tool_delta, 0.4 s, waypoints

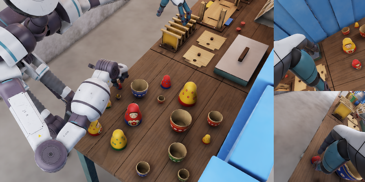R -90 1094 975, -1 100 1, 54 0 84, 12, tips 22 35 154, 23 81 155, 9 54 93. L 177 794 1145, 0 100 0, -88 0 48, 119, tips 21 13 152, 30 -130 154, 6 -130 154. Camera 1135, 0 77 64, 100 0 0

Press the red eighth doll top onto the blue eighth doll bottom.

R500500510500500500489t500508500i500492500m500500500 L500500500
